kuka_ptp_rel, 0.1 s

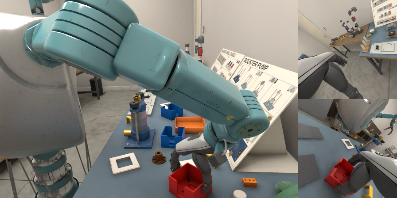R joints 33 95 -59 86 134 -74 -124, 283 -511 39, 0 0 -100, -15 99 0, 70, tips 15 5 125, 21 90 125, 4 91 125. L joints -27 83 61 120 74 -86 37, 420 470 282, 0 0 -100, -96 -26 0, 96, tips 15 12 123, 21 -106 124, 4 -106 125. Torso joints 277. Base. Camera 6 -797 382, 49 81 -31, 84 -54 -7

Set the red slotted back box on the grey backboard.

R: PTP_REL {A1 0.10, A2 0.66, A3 0.04, A4 0.50, A5 0.48, A6 0.10, A7 0.42}
R: GRIP(54.7)
